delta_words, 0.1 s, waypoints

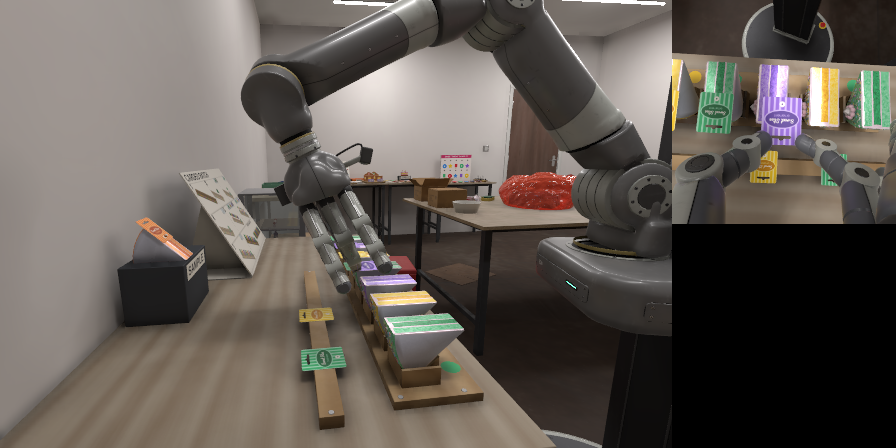R 21 156 535, 40 92 5, 13 -1 -99, 25, tips 0 -26 176, 30 117 164, 0 23 178, -30 117 164. Base. Camera 1071, 0 19 98, 100 1 0

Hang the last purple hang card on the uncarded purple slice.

R right 5 down 13 away 15 tipaway 1 tipright 1 close 15t500502499i500499501m500496500r500500500 B501500500
